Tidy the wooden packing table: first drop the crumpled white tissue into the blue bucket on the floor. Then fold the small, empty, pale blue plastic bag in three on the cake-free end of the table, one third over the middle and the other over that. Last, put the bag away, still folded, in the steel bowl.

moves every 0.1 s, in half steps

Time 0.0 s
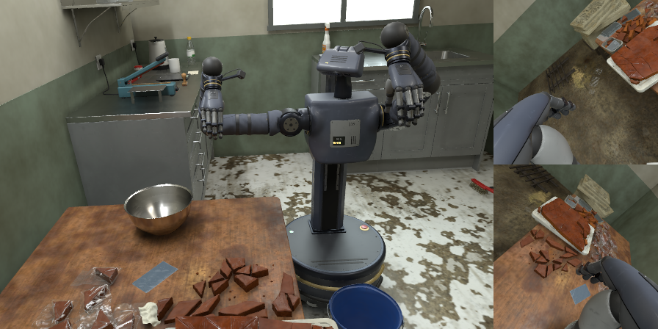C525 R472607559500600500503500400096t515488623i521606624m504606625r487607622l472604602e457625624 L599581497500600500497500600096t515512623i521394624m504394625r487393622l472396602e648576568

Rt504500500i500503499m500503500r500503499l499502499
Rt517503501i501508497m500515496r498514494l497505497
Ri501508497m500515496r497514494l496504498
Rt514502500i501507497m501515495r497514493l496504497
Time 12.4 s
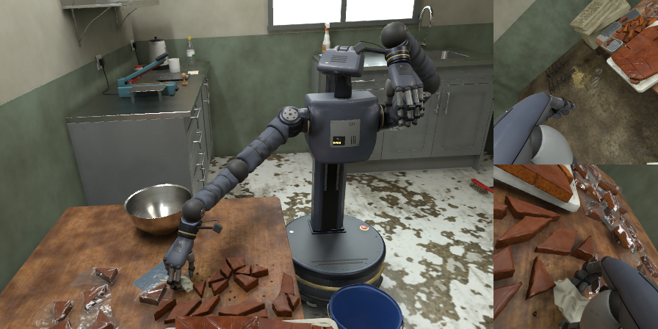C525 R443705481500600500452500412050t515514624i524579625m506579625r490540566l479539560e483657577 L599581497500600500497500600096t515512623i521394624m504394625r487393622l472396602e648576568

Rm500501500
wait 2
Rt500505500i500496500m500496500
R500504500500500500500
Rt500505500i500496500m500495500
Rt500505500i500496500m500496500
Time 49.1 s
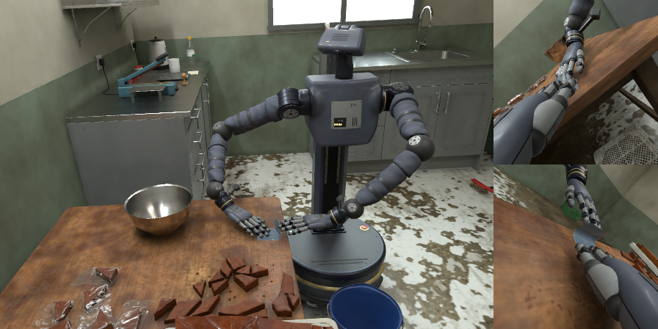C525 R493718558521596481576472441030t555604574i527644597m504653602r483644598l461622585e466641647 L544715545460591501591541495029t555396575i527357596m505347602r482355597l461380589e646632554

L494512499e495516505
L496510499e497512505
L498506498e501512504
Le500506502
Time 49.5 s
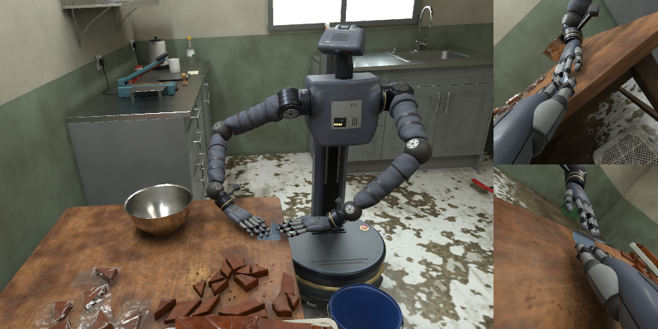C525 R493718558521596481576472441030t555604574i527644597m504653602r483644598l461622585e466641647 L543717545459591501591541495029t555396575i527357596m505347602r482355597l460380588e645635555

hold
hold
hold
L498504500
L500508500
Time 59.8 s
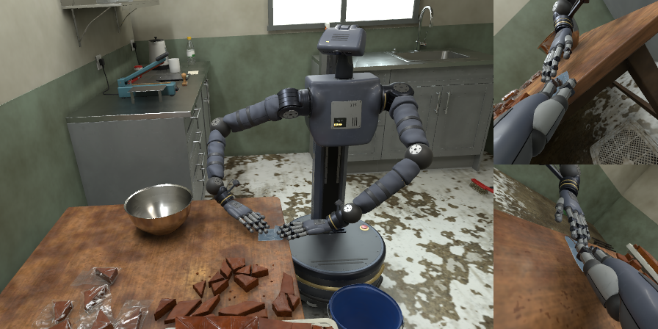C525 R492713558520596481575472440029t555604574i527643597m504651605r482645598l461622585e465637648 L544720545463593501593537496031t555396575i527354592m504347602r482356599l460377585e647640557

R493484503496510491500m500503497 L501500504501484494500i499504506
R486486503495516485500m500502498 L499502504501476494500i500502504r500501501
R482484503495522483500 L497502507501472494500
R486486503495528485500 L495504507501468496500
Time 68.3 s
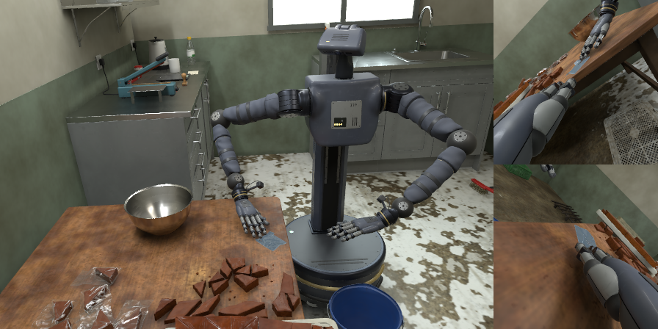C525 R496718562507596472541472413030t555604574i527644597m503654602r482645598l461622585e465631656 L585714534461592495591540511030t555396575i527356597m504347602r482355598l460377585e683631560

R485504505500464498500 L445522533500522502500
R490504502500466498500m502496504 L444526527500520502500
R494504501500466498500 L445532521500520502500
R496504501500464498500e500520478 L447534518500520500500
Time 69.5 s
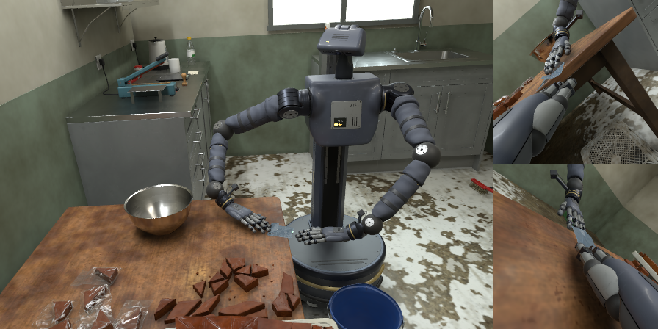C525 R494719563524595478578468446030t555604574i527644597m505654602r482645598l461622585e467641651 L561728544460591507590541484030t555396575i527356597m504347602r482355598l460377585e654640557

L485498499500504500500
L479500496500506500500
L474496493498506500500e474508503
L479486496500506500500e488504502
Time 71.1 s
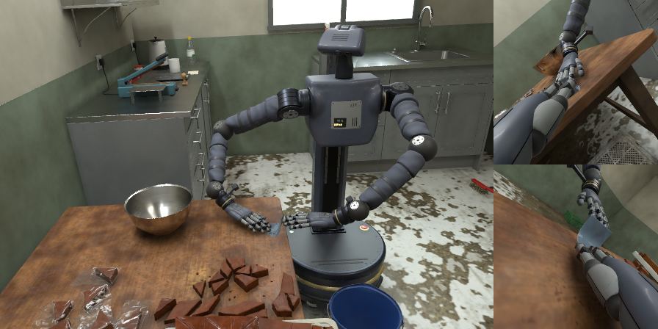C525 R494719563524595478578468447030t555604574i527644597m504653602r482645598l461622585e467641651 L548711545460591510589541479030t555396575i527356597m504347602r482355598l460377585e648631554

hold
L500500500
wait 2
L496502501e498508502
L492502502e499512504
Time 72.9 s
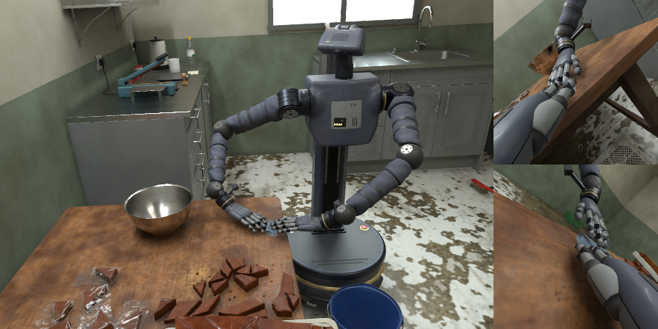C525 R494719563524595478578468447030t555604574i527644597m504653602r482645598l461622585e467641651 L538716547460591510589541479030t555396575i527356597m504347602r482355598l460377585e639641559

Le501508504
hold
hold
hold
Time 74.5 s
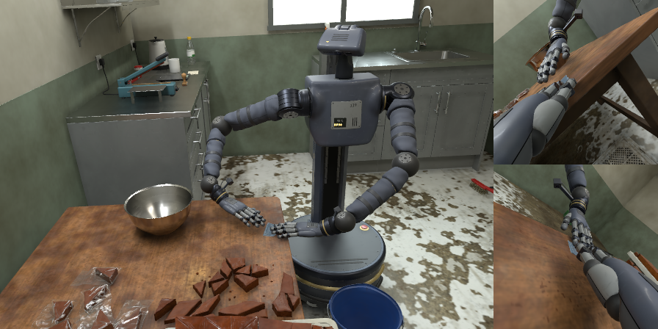C525 R489711564523595479578469446030t555604574i527644597m505653602r482645598l461622585e466636652 L537723547457590510587544479031t555396575i527355595m504345600r482354596l460377585e639651564

R502460500 L500518500e493522516
R504466499 L500516500500500502500
R504480497 Li500503504m501504504r500503503l500500499
Li500504504m501504505r500504504
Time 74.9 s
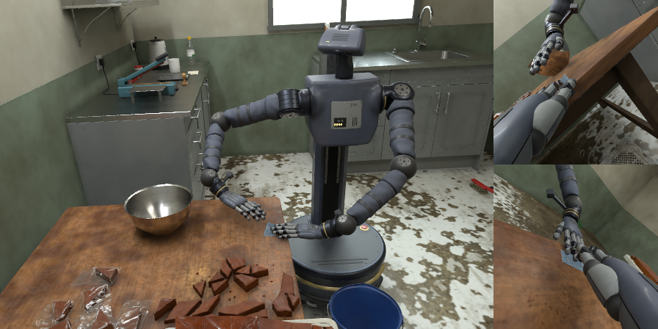C525 R489705564523595479578469446030t555604574i527644597m505653602r482645598l461622585e465632654 L537724547454588511586547479032t555396575i527354594m504344599r482353595l460377584e639655567

L502510500i500505505m501505506r500504505l500501501
hold
Li500505506m501505506r500504505
Lm501506506r500505505
Li500505506m501506507r500505505
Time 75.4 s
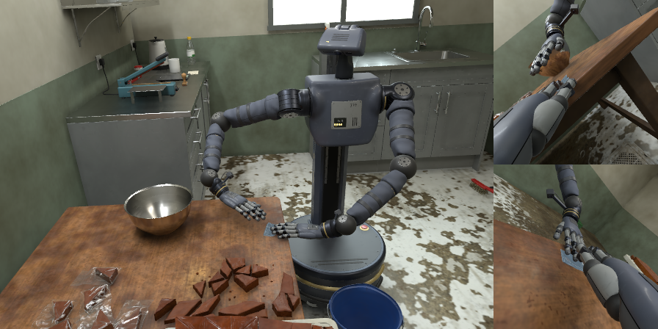C525 R489706564523595479578469446030t555604574i527644597m505653602r482645598l461622585e465632654 L536724547453588511585548479031t555396575i527355595m504345600r482354596l460377585e639655567

hold
Li500505506r500504505
Lm501506507
L504510499498500492500i499506506
L504502499498500490500r500505505
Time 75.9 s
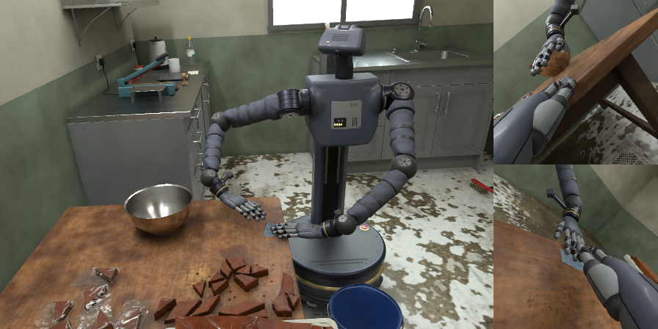C525 R489706564523595479578469446030t555604574i527644597m505653602r482645598l461622585e465632654 L537723547454588511585548479030t555396575i527356597m504346602r483355597l460377585e639655567

L504494499498500488500m501506506e506484487
L504490499498500488500
L504486499498500490500i500503504r499502503
L504480499498500492500e510478486
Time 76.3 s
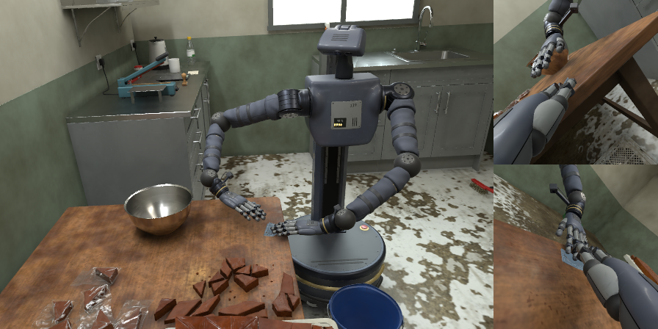C525 R489706564523595479578469446030t555604574i527644597m505653602r482645598l461622585e465632654 L537720547459590510588543479026t555396575i526360601m505351606r482358601l460377585e641652564

L506476499499500494500i501500501m500501501r499500500e514482487
L508472498i501498498m499497497r500498497e518486488
L513472495i500497496m499496495r501497496e525490491
L521472494i500497496m500496496e529490492
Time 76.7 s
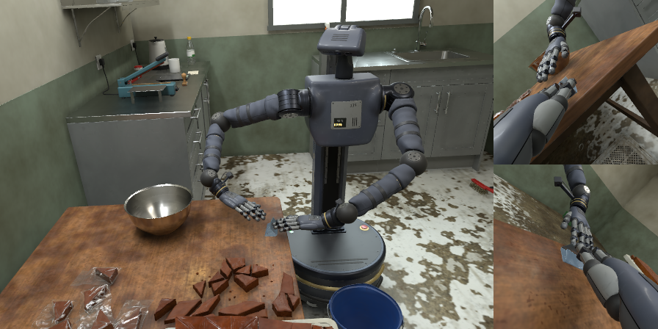C525 R489706564523595479578469446030t555604574i527644597m505653602r482645598l461622585e465632654 L539715547460591509589541479027t555396575i527359600m504349604r482357599l460377585e645649562

L529474494m500498498e535488491
L539480492e541486492
L537486491e538490495
L521494494
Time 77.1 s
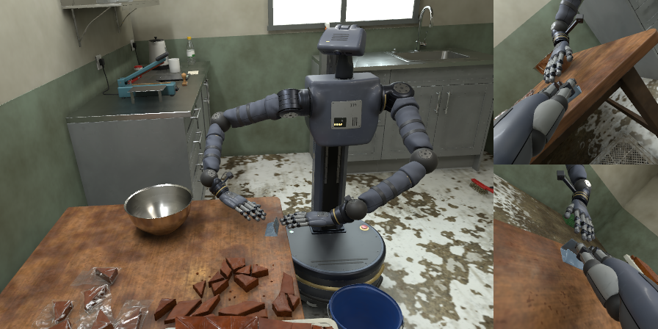C525 R489706564523595479578469446030t555604574i527644597m505653602r482645598l461622585e465632654 L547710545460591509589541479029t555396575i527357597m504347602r483356598l460377585e654646560

hold
hold
hold
Li499505506m500506506r501505505l501502503
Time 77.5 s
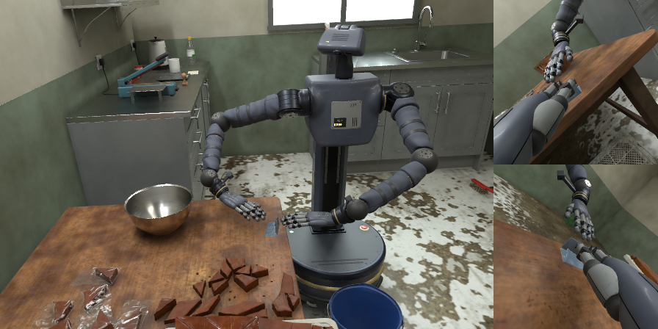C525 R489706564523595479578469446030t555604574i527644597m505653602r482645598l461622585e465632654 L547710545460591509589541479029t555396575i527357597m504347602r483356598l460377585e654646560

Li498504505m500512512r502511511l503503504
Li497504505m499512511r503512510l505503504
Li497504505m499513510r503512510l504503504
Li498505505m499514509r502513509l503503504
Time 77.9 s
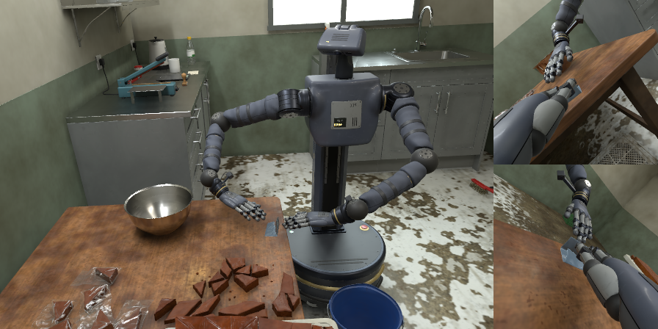C525 R489706564523595479578469446030t555604574i527644597m505653602r482645598l461622585e465632654 L547710545460591509589541479018t555396575i523363605m504364617r486371612l465381590e654646560

Li499507506m500514508r501514508l501504504
Li499507506m500512506r501514507l501506505
Li499506505m500509504r501513505l501505505
Li500505504m500507502r501510503l501504504
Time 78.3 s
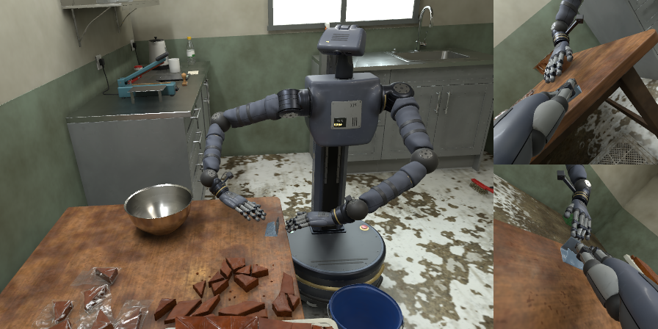C525 R489706564523595479578469446030t555604574i527644597m505653602r482645598l461622585e465632654 L547710545460591509589541479006t555396575i522371612m504379625r487389621l466388596e654646560

Li500508505m500505501l501504503
Li500509506m500505500r500502501l501506504
Li499507504m500505500l501507504
hold
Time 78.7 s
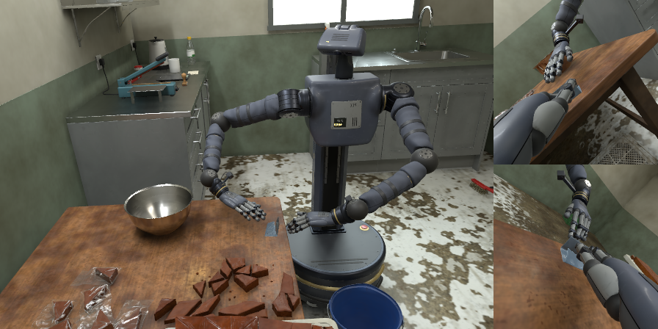C525 R489706564523595479578469446030t555604574i527644597m505653602r482645598l461622585e465632654 L547710545460591509589541479000t555396575i522381618m504386625r488393622l468398604e654646560

Lt511508504i500504502m500502500
Lt523532520i500506503m500503500
Lt514562538i500510505m500505500l501496498
Lt479584543i499509504m500505500l502496498
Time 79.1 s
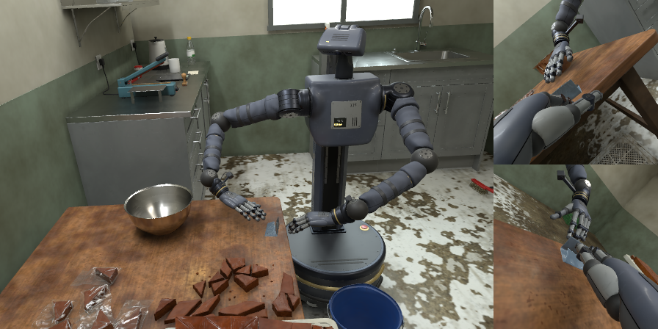C525 R489706564523595479578469446030t555604574i527644597m505653602r482645598l461622585e465632654 L547710545460591509589541479036t575442605i522390622m504391625r488393622l469398604e654646560

Lt442583528i499506503m500504500l503496498
Lt451550511
Lt469527498
Lt488511497
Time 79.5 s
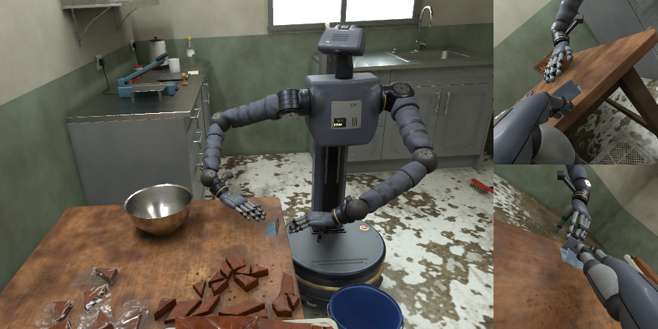C525 R489706564523595479578469446030t555604574i527644597m505653602r482645598l461622585e465632654 L547710545460591509589541479096t521507625i521394624m504394625r488393622l471397603e654646560

hold
hold
R504518499 L496492501493496497500t499500500
R507536497 L492484500489492494500
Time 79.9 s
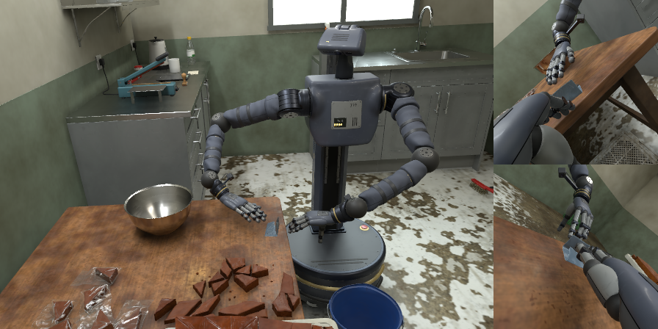C525 R490708564524595479578469446030t555604574i527644597m505653602r482645598l461622585e465633653 L547709545461592506590539479096t515512623i521394624m504394625r488393622l473399604e654645559

R509538494 L488476500484488491500
R509536496 L482472501482488489500
R508532498 L474470505484492483500
R504526499 L469472508490494478500e420384477
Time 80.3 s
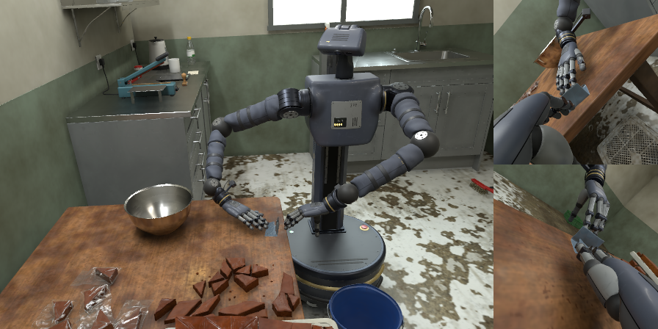C525 R492716563524595479578469447030t555604574i527644597m505653602r482645598l461622585e466637651 L542703545472596492595527482096t515512623i521394624m504394625r488393622l473399604e648627553

R502520500 L471478508492498481500e427412492
R500516500 L476486505497500486500
R500510500 L482492503498498492500
R500506500 L484498503
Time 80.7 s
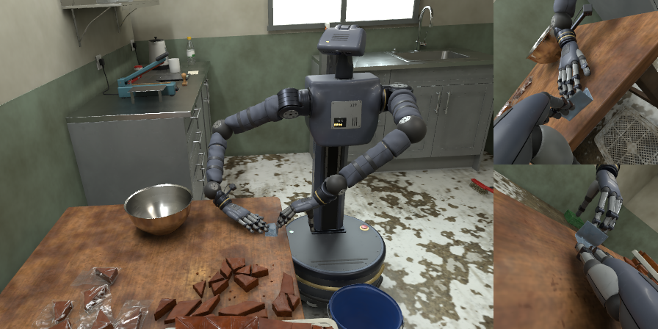C525 R492719563524595479578468447030t555604574i527644597m505654601r482645598l461622585e466640650 L538701545480597489597518483096t515512623i521394624m504394625r488393622l473399604e635612552

L483502505
L481502506e491514504
L481506506e491520504
L480510504e485518505
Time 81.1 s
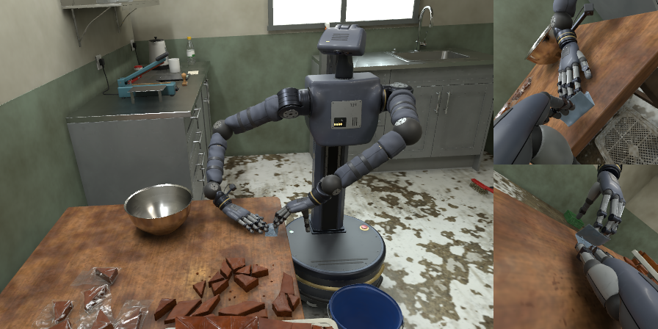C525 R492719563524595479578468447031t555604574i527644596m505655601r482645598l461622585e467640650 L534702547480597489597518483096t515512623i521394624m504394625r488393622l473399604e632614553

Ri500499501m500498502 L481514506
L484514503
Rm499498503 L490514502
R502502500i500499501 L494514501e501524504
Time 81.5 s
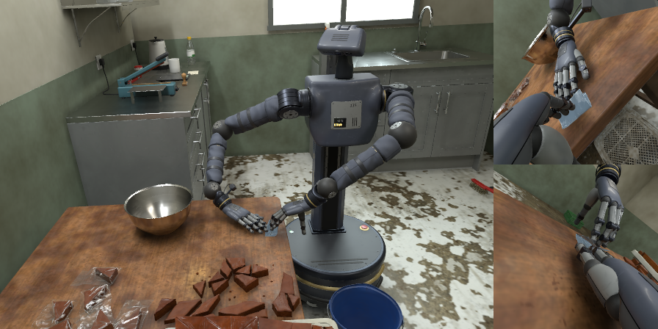C525 R492719563524595479578468447031t555604574i527644596m504654601r482645598l461622585e466640650 L531705547480597489597517483096t515512623i521394624m504394625r488393622l473399604e629618554

L496512501
Rm500497503 L498512498500500500500
Rm500498502 L498508500
Rm500497503 L498506502e502516502
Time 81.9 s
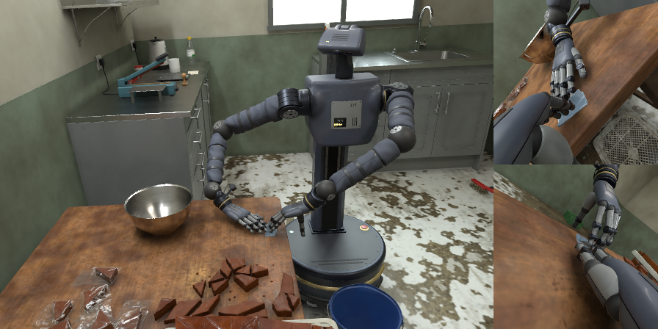C525 R492719563524595478578468447030t555604574i526644597m504654601r482645598l461622585e467640650 L530707548480597489597517482096t515512623i521394624m504394625r488393622l473399604e629622555

L500504500e506518501
Ri501499501 L500504498
Rm500497503 Li501501500
hold
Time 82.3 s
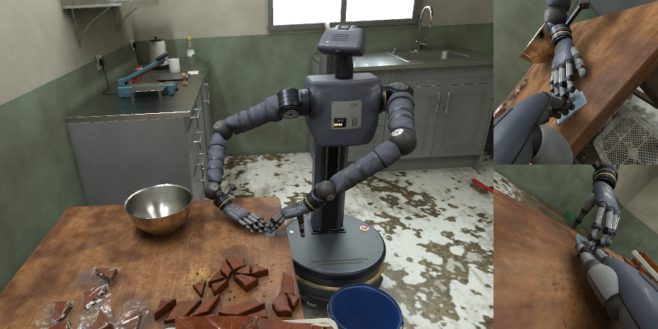C525 R492719563524595478578468447030t555604574i527643597m504654601r482645598l461622585e467640650 L530708547480597489597518483096t515512623i521394624m504394625r488393622l473399604e630625555

Rm500497503
hold
Rm500496504
L502500500
L504498499i500502501e506504499
Ri500499501 L506498499e508508498
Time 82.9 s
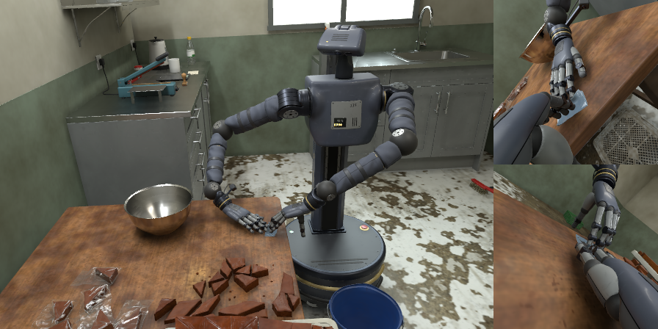C525 R492719563524595478578468447030t555604574i527643597m505653601r482645598l461622585e467640650 L530708547480597489597518483096t515512623i521394624m504394625r488393622l473399604e631625555

Rm499497504 L508500498i500502501e514508499
L509500496i500503501
L511500496i500504501
Rm500496504 L512500498e512510498
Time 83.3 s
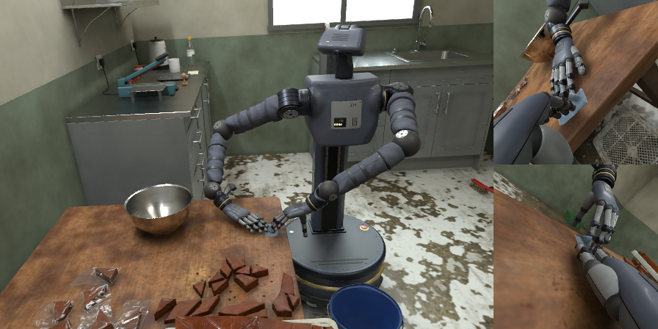C525 R492719563524595478578468447030t555604574i527643597m504654601r482645598l461622585e467640650 L532707547480597489597518482096t515512623i521397625m504394625r488393622l473399604e633626555

L510502498i500503501e514510499
Ri500500501 L510502498i500503501e512512500
L508502498e515514501
Rm500496505 L506502499i500504501
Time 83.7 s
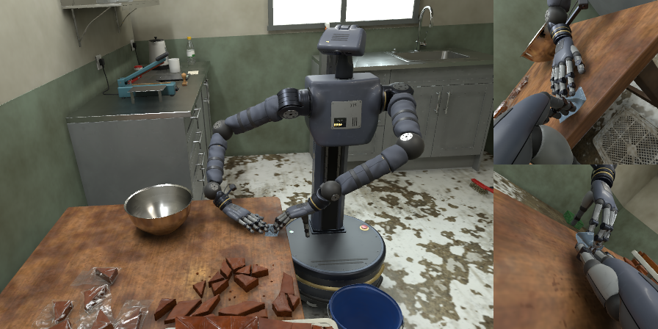C525 R492719563524595478578468447030t555604574i527644597m504653601r482645598l461622585e467640650 L534707546480597489597518483096t515512623i521397625m504394625r488393622l473399604e637629555

Ri501500500 L504502499i500504501
Ri500499501m500496505 Li500505501
Ri500499500 Li500505501
Li500505501
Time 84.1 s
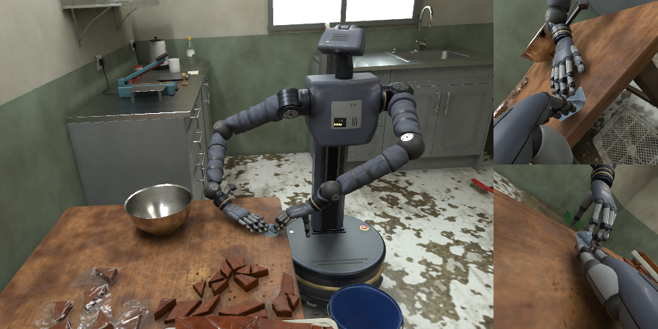C525 R492719563524595478578468447030t555604574i527643597m504654602r482645598l461622585e467640650 L534707546480597489597518483096t515512623i521399625m504394625r488393622l473399604e637629555

Li500505501
Li500506502
Ri500501500 Li500506502
Li500507502
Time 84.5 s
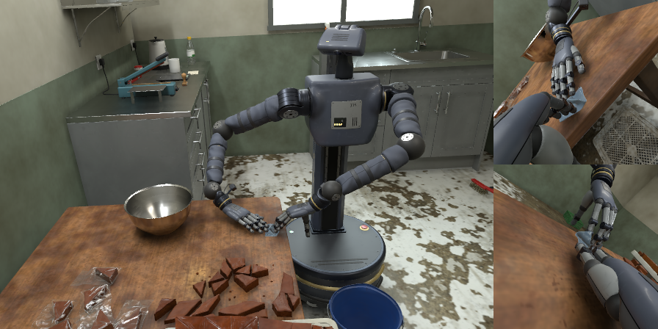C525 R492719563524595478578468447030t555604574i527644596m504654602r482645598l461622585e467641650 L534707547480597489597518483096t515512623i521400626m504394625r488393622l472399604e637629555

Li500506501
hold
Li500504501e500508502
L500500498
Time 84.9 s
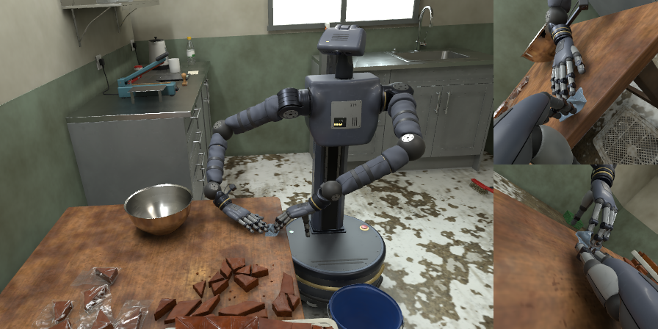C525 R492719563524595478578468447030t555604574i527644597m504654602r482645598l461622585e467640650 L534707547480597489597518483096t515512623i520401626m504394625r488393622l472399604e638630555

L500496498e502506502
L498494498e502506502
L498490500i501501500e502504500
L498484500i501493498e504500499
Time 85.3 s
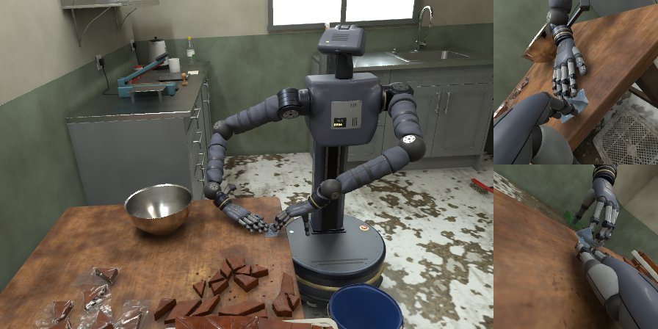C525 R492719563524594478578468447030t555604574i527644597m504654602r482645598l461622585e467641650 L534705547480597489597518482096t515512623i521404627m504394625r488393622l472399604e638631555

L500478500i500490498e510500498
Rm500495504 L504476499i500492498e516502499
L512474498e524508499
L517474495e531510500
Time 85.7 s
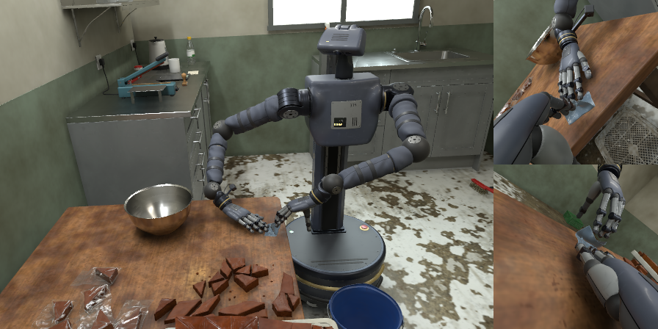C525 R492719563524595478578468447030t555604574i527644597m504653601r482645598l461622585e467640650 L536700546480597489597518483096t515512623i521395624m504394625r488393622l472398604e642632555

L520478496e529510501
Rm500496505 L520484496e522508500
L514490497e516506501
hold
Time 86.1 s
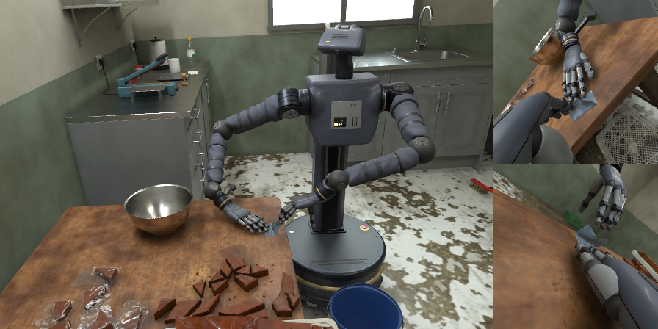C525 R492719563524595478578468447030t555604574i527644597m504653602r482645598l461622585e467640650 L539697545480597489597518483096t515512623i521395624m504394625r488393622l472398604e647633555

L502500500
Rm500496505
hold
Lt505497501i500497499m500499500
Lt534476502i501487494m500492499r500497499l499497498
R500502500 Lt556447489i503473484m500478494r498488496l497494496
